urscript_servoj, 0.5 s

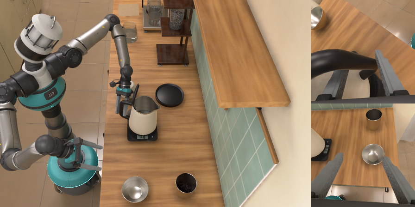R joints 66 30 -27 94 -107 93 3, 528 -79 344, 43 58 -69, 70 -70 -16, 77. L joints 19 104 -52 128 -47 22 -102, 310 237 132, 38 -59 -71, -91 -12 -39, 46. Torso joints 350. Camera 1018 -351 1386, -39 48 -79, 74 67 4
servoj([1.1528, 0.5197, -0.4703, 1.6331, -1.8672, 1.6167, 0.0549]) # right
rq_move(8) # right
servoj([0.3247, 1.8226, -0.9012, 2.2383, -0.8277, 0.3826, -1.7779]) # left
rq_move(107) # left
set_torso([0.350])

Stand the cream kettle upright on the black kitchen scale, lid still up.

servoj([1.1505, 0.5229, -0.4684, 1.6374, -1.8661, 1.6169, 0.0558]) # right
servoj([0.4827, 1.8851, -1.1336, 2.2421, -0.6797, 0.3857, -2.0566]) # left
rq_move(125) # left
